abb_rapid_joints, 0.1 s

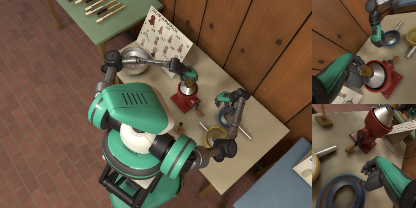R joints 59 32 -38 65 75 -90 -73, 575 -231 72, -2 -17 -98, 2 98 -17, 21, tips 15 29 124, 21 65 126, 4 65 125, -13 66 122, -28 68 109. L joints 91 35 -79 106 65 -67 33, 520 -3 224, 0 2 -100, -78 63 1, 30, tips 14 -27 124, 20 -73 125, 4 -70 125, -12 -66 121, -27 -68 110. Torso joints 214. Base. Camera -249 -277 1502, 38 25 -89, 56 -83 1
T_ROB_R: MoveAbsJ [59.1,32.3,-38.2,64.9,74.6,-89.6,-72.5], vmax, fine, tool0;
T_ROB_R: g_MoveTo 21.3;
T_ROB_R: Set_thumb [14.8,28.8,124.3];
T_ROB_R: Set_index [21.3,65.0,125.7];
T_ROB_R: Set_middle [4.1,65.3,125.1];
T_ROB_R: Set_ring [-12.5,66.0,122.0];
T_ROB_R: Set_little [-27.8,68.0,109.5];
T_ROB_L: MoveAbsJ [91.0,35.5,-79.2,106.5,65.2,-66.9,33.5], vmax, fine, tool0;
T_ROB_L: g_MoveTo 29.6;
T_ROB_L: Set_thumb [13.7,-26.9,123.9];
T_ROB_L: Set_index [20.4,-73.0,125.3];
T_ROB_L: Set_middle [3.6,-69.9,125.0];
T_ROB_L: Set_ring [-12.5,-66.2,121.4];
T_ROB_L: Set_little [-27.2,-68.4,109.6];
Set_torso [214.3];
Set_base [0.0,0.0,0.0];

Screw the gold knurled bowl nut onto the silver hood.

T_ROB_R: MoveAbsJ [59.0,32.4,-38.1,65.1,74.7,-89.6,-72.5], vmax, fine, tool0;
T_ROB_R: g_MoveTo 21.5;
T_ROB_R: Set_thumb [14.6,28.7,124.4];
T_ROB_R: Set_index [21.3,65.2,125.8];
T_ROB_R: Set_middle [4.1,65.4,125.2];
T_ROB_R: Set_ring [-12.6,65.9,122.0];
T_ROB_R: Set_little [-27.7,67.9,109.4];
T_ROB_L: MoveAbsJ [89.1,35.5,-76.0,99.3,83.6,-62.7,-2.3], vmax, fine, tool0;
T_ROB_L: g_MoveTo 14.4;
T_ROB_L: Set_thumb [16.8,-44.7,118.8];
T_ROB_L: Set_index [20.2,-59.4,122.2];
T_ROB_L: Set_middle [4.1,-65.3,123.6];
T_ROB_L: Set_little [-27.1,-68.2,109.6];
Set_base [-0.2,-0.1,0.0];
